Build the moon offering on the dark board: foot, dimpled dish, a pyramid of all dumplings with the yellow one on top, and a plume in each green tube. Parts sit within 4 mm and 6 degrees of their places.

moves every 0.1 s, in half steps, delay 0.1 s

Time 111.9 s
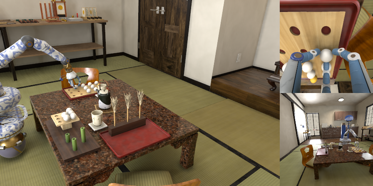C524 R355685698522596515493487599036t500474647i522513647m478513647e295578641

Rt500504498i494497497m504497498
hold
Rm505497498
Rt500504499i495496498
Rm506498498
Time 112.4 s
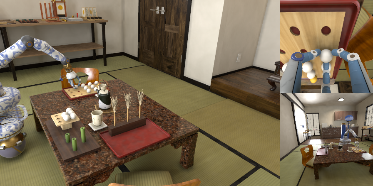C524 R355685698522596515494486599034t500475646i521512646m478512646e295578641

hold
hold
R498488498
R498478494t500505498
R501474478500502500500m505497498
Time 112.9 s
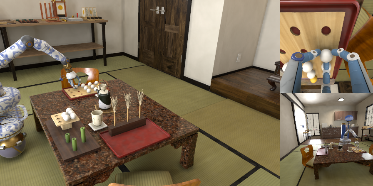C524 R355683698522596515494487599034t500475646i521512646m478513646e294577640

R504476456500504500500
R506478428500506500500
R509480407500510500500
R511480395498512500500
R509480393498512500500
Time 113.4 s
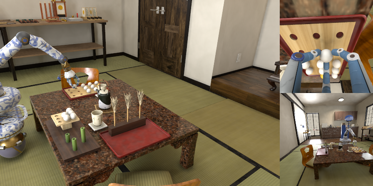C524 R356677680523596513500486599034t500475646i521512647m478513646e292567628

R508480391500512500500
R508482391500512500500
R508482391500514500500
R507482394498514500500
R507480394498516500500
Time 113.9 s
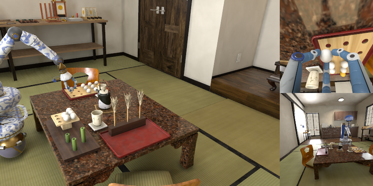C524 R359672651525596511511486598034t500475646i521512647m478513646e288559613

R505480396500520500500
R501478394500524498500
R501474394498528498500
R505474396500530498500
R509478395500530498500
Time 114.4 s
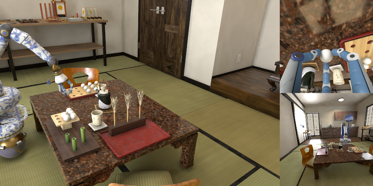C524 R360666622529596505532486594034t500475646i521512646m478513646e281553602

R515480395500526500500
R519484397500520500500
R523488395498518500500
R523490395498516498500
R523492395500514498500
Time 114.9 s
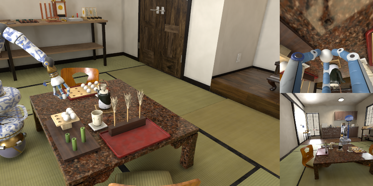C524 R364662593530596499551485585034t500475646i521512647m478513646e281554593

R525492397500512498500
R525496395500512500500
R525496395498512500500
R525498397498512498500
R525502401500510498500
